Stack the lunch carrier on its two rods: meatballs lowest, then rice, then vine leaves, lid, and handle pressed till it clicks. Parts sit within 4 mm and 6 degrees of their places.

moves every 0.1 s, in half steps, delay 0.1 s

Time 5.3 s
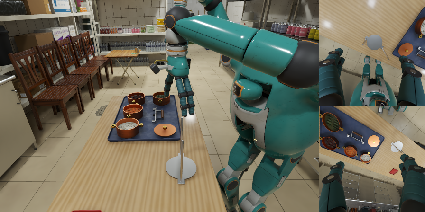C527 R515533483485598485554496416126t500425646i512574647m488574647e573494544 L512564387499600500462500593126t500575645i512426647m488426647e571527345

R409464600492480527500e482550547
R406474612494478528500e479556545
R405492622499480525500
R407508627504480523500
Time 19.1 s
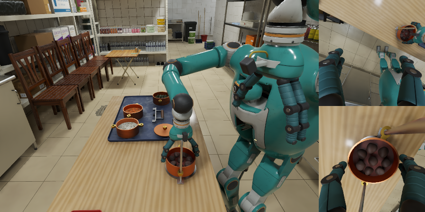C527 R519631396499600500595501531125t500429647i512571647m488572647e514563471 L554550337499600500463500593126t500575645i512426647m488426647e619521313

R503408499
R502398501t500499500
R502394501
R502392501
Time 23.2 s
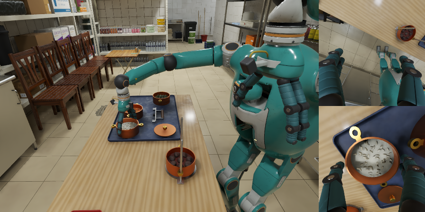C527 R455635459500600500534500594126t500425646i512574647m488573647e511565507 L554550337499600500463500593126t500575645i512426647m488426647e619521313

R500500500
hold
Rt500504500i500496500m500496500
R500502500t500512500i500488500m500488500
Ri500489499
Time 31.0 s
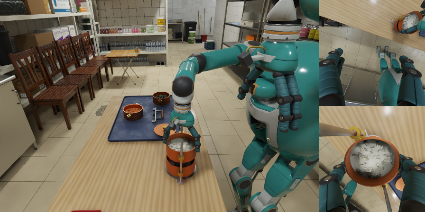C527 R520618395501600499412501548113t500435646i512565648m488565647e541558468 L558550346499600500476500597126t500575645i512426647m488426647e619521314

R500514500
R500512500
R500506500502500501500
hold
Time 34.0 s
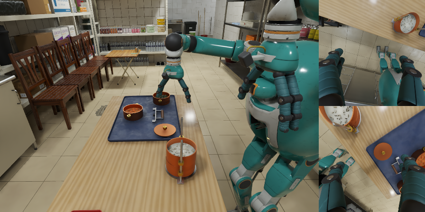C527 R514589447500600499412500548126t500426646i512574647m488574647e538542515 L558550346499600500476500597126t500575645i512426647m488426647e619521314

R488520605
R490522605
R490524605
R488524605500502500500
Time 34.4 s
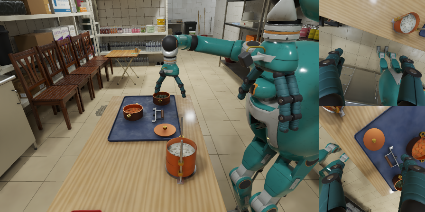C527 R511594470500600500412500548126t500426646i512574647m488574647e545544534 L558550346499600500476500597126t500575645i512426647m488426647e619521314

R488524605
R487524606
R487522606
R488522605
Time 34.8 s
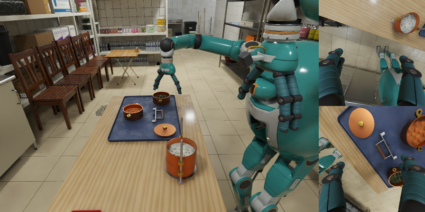C527 R509599493500600499413501548126t500426646i512574647m488574647e555544550 L558550346499600500476500597126t500575645i512426647m488426647e619521314

R488524605
R487524606502500501500
R489522607
R490522605
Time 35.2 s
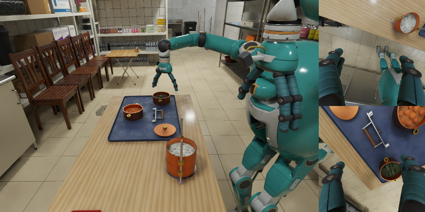C527 R506604516500600500413500548126t500426646i512574647m488574647e565543560 L558550346499600500476500597126t500575645i512426647m488426647e619521314

R488524605
R489526603
R489530596
R491538580501502503500
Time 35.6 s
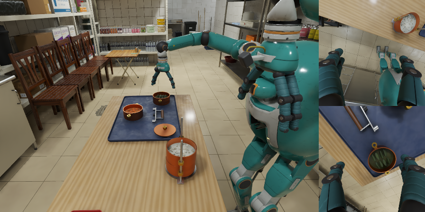C527 R503610538501600500413501548126t500426646i512574647m488574647e572542565 L558550346499600500476500597126t500575645i512426647m488426647e619521314

R493546557
R495540535
R497530518
R499516508
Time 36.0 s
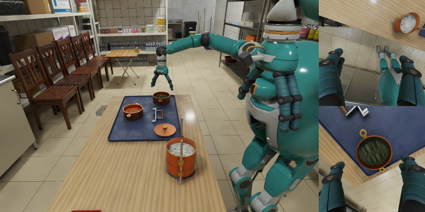C527 R502619549500600500413500549126t500426646i512574647m488574647e574544566 L558550346499600500476500597126t500575645i512426647m488426647e619521314

hold
hold
hold
R494512498500498500500
R491526496
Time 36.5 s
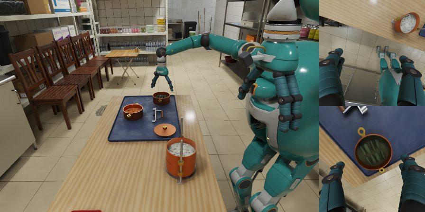C527 R502620550500600500413500549126t500426646i512574647m488574647e574545566 L558550346499600500476500597126t500575645i512426647m488426647e619521314

R493540497500498500500
R496546499
R498546499
R499542502
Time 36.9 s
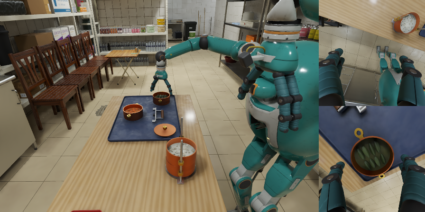C527 R500628549500600500412500548126t500426646i512574647m488574647e571549565 L558550346499600500476500597126t500575645i512426647m488426647e619521314

R500532500
R500522500
R500512500
hold
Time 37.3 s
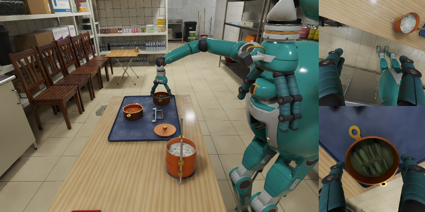C527 R500635549500600500412500548126t500426646i512574647m488574647e570552565 L558550346499600500476500597126t500575645i512426647m488426647e619521314

hold
hold
R498500499t500508500i500491500m500491500
R498502499t500512500i500488500m500488500
Ri500489499
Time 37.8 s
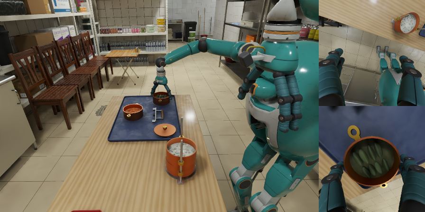C527 R500636549500600500412500548122t500430646i512569647m488569648e570552565 L558550346499600500476500597126t500575645i512426647m488426647e619521314

Rt500501500i500501500m500501500
Rt500509503i500495502m500495502
Rt500519504i500487504m500487504
Rt500523504i500483504m500483504
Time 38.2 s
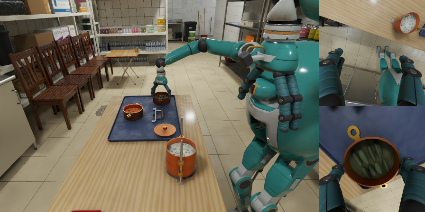C527 R500636549500600500412500548115t500434646i512566647m488566647e570553565 L558550346499600500476500597126t500575645i512426647m488426647e619521314

R499500502t500523503i500481503m500481503
R500492500t500524502
R500482500i500482502m500482502
R500464500
R500450500
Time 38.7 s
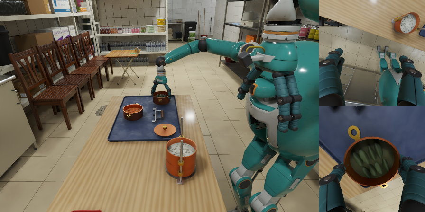C527 R500634549500600500412500548112t500435646i512565647m488565648e570552565 L558550346499600500476500597126t500575645i512426647m488426647e619521314

R503430499e507468503
R502414494e510460502
R503412482
R506422462
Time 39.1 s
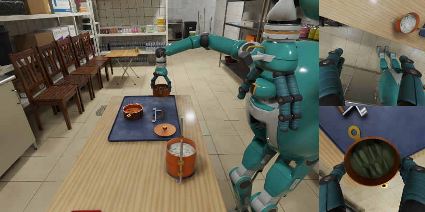C527 R500618549499600500412499548112t500435646i512565647m488565647e572545566 L558550346499600500476500597126t500575645i512426647m488426647e619521314

R510442435
R512454412
R513464398499498497500
R514466394
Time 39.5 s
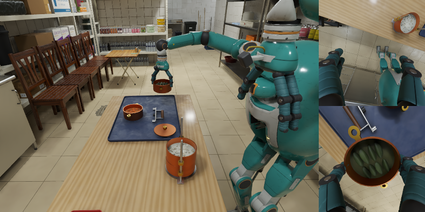C527 R502606534499600500412499548112t500435646i512565647m488565647e572541565 L558550346499600500476500597126t500575645i512426647m488426647e619521314

R514466394
R514468394
R514468394
R514468394e457500462
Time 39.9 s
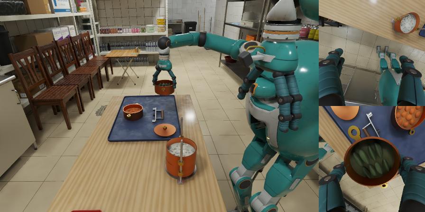C527 R506599511500600500412500547112t500435646i512565647m488565647e565543560 L558550346499600500476500597126t500575645i512426647m488426647e619521314

R514468394e453498454
R514468394e451500447
R514464394e452496441
R516468395
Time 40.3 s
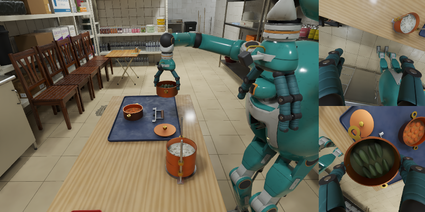C527 R509592488499600500412500547112t500435646i512565647m488565647e555543550 L558550346499600500476500597126t500575645i512426647m488426647e619521314

R516470395
R514464394
R514466394
R514470394
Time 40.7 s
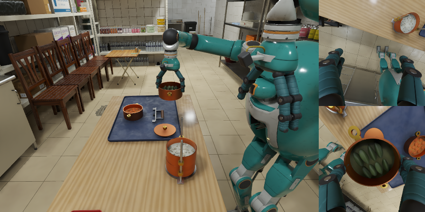C527 R513586465500600500412500547112t500435646i512565647m488565647e545542534 L558550346499600500476500597126t500575645i512426647m488426647e619521314

R514474394
R514478394e477482408
R515484392e487468410
R514490390497500501500e492470407
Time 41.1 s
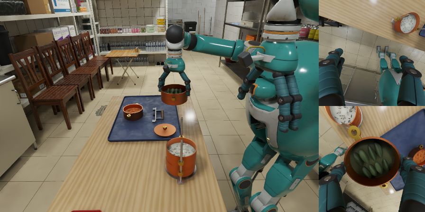C527 R516581441500600500412500547112t500435646i512565647m488565647e538539514 L558550346499600500476500597126t500575645i512426647m488426647e619521314

R514494390e496484402
R516498390e500494397
R515496392e507494396
R514498396e515494399
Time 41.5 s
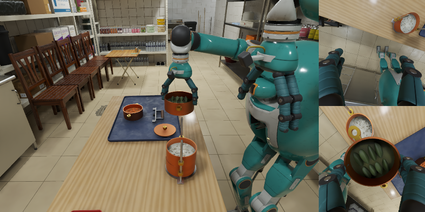C527 R520580417500600500412500548112t500435646i512565647m488565647e537535493 L558550346499600500476500597126t500575645i512426647m488426647e619521314

R512496406
R510496423
R507498447
R505498465
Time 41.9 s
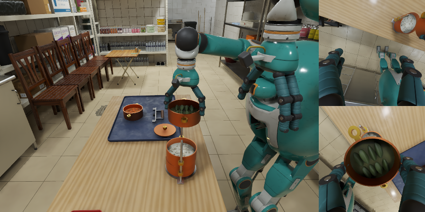C527 R523581398500600500412500547112t500435646i512565647m488565647e542534472 L558550346499600500476500597126t500575645i512426647m488426647e619521314

R502498484
hold
hold
hold
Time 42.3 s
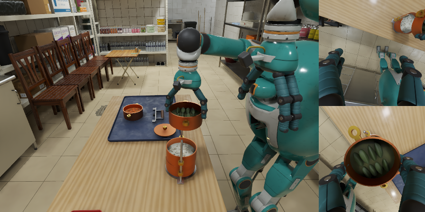C527 R523581395500600499412500547112t500435646i512565647m488565647e543534467 L558550346499600500476500597126t500575645i512426647m488426647e619521314

hold
R496512500
R489530500500502500500
R487544499
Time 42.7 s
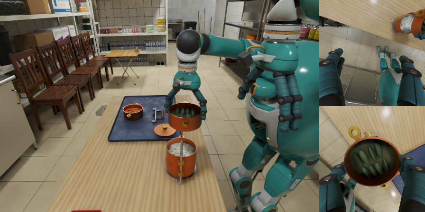C527 R522583395500600499412500548112t500435646i512565647m488565647e543535467 L558550346499600500476500597126t500575645i512426647m488426647e619521314

R487548499
R493548502
R497542501
R500528500
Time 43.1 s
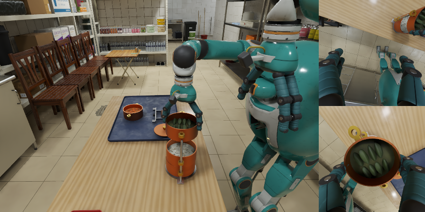C527 R520594395500600499412500548112t500435646i512565647m488565647e542541468 L558550346499600500476500597126t500575645i512426647m488426647e619521314

R501520498
R500518500
R502524501
R499534502
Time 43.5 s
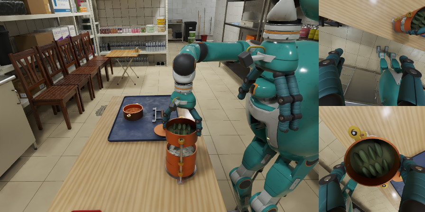C527 R520599395500600499412500548112t500435646i512565647m488565647e542544468 L558550346499600500476500597126t500575645i512426647m488426647e619521314

R500542500
R500536500
R500524500
R500516500
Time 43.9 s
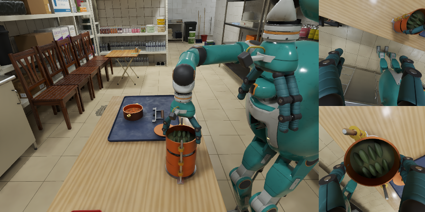C527 R520607395500600499412501548112t500435646i512565647m488565647e541548468 L558550346499600500476500597126t500575645i512426647m488426647e619521314

R499514502
R500508500
hold
hold
